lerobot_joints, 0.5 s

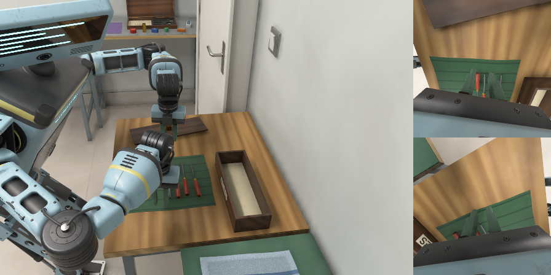R joints 108 39 -76 111 82 -100 -20, 478 -166 57, 0 -2 -100, -100 0 0, 21. L joints 121 30 -84 108 92 -96 -12, 470 100 101, 0 0 -100, 100 0 0, 28. Torso joints 345. Base. Camera 621 -841 787, -2 81 -59, 100 4 3
{"right_j1.pos": 108.2, "right_j2.pos": 38.7, "right_j3.pos": -75.8, "right_j4.pos": 110.7, "right_j5.pos": 82.0, "right_j6.pos": -100.2, "right_j7.pos": -20.1, "right_grip.pos": 19, "left_j1.pos": 121.2, "left_j2.pos": 29.9, "left_j3.pos": -84.3, "left_j4.pos": 107.8, "left_j5.pos": 91.8, "left_j6.pos": -95.5, "left_j7.pos": -11.8, "left_grip.pos": 25, "t1.pos": 345.2, "forward.pos": 0.0, "left.pos": 0.0, "turn_left.pos": 0.0}

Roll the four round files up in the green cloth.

{"right_j1.pos": 108.8, "right_j2.pos": 35.0, "right_j3.pos": -76.2, "right_j4.pos": 103.9, "right_j5.pos": 81.0, "right_j6.pos": -99.8, "right_j7.pos": -25.4, "right_grip.pos": 21, "left_j1.pos": 119.8, "left_j2.pos": 28.5, "left_j3.pos": -85.0, "left_j4.pos": 101.6, "left_j5.pos": 89.8, "left_j6.pos": -94.6, "left_j7.pos": -13.9, "left_grip.pos": 25, "t1.pos": 345.2, "forward.pos": -0.4, "left.pos": -0.1, "turn_left.pos": 0.0}
